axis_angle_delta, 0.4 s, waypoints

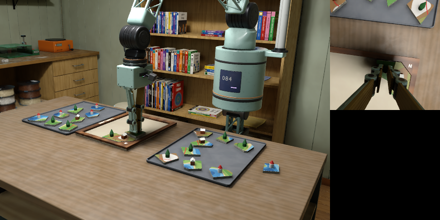R 878 -83 857, 0 0 -100, 100 -2 0, 14. Camera 1838 663 1298, -81 -51 -29, -54 84 2

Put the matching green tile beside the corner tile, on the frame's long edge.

position: 0.1 0.0 -1.1; rotation: 0.24 -0.92 -0.32 0.1; gripper: 0.0
